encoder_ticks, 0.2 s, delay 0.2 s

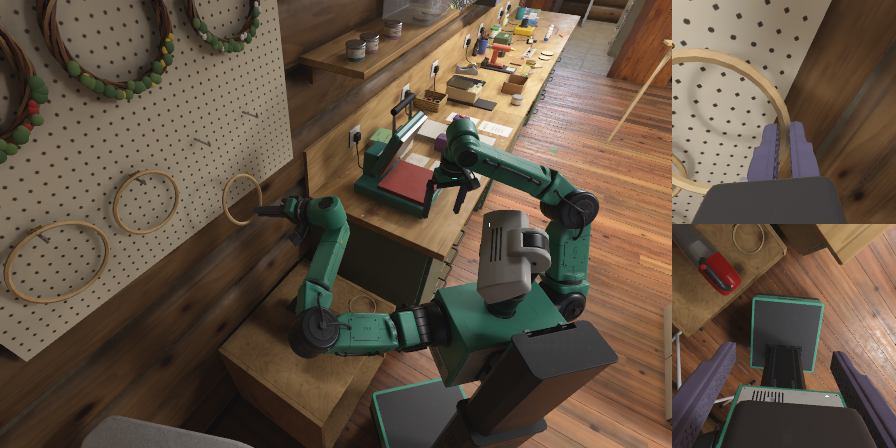R joints 155 4 -98 68 153 -110 71, 329 36 675, 0 0 -100, 0 -100 0, 80. L joints 25 112 -9 123 45 -85 20, 449 524 656, 53 79 -32, 19 -47 -86, 8. Torso joints 634. Camera -303 459 1320, 70 -14 -70, -20 -98 0
3817,2097,932,2826,3793,797,2861,80,2333,3321,1945,3447,2560,1083,2270,8,634

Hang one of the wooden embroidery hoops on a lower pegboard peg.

3817,2097,932,2826,3793,797,2860,80,2299,3337,2004,3334,2458,1219,2232,0,634
